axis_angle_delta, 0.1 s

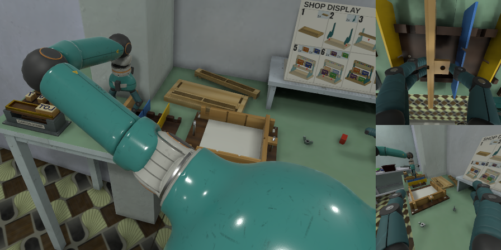R 456 -164 247, 35 93 -7, 94 -35 -1, 126, tips 0 -75 146, 12 74 147, -12 74 147. L 407 567 62, 0 0 -100, 15 -99 0, 38, tips 0 27 145, 12 -28 146, -12 -28 146. Base. Camera -293 57 691, 72 29 -63, 40 -91 5

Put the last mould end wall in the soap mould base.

right position: 0.0 0.0 0.0
left position: 0.0 0.0 2.3; rotation: 0.97 -0.04 0.25 0.1; gripper: 2.3; thumb: 0.0 -1.8 -0.6; index: 0.0 1.3 -0.4; middle: 0.0 1.3 -0.4
base: 0.0 0.0 0.0
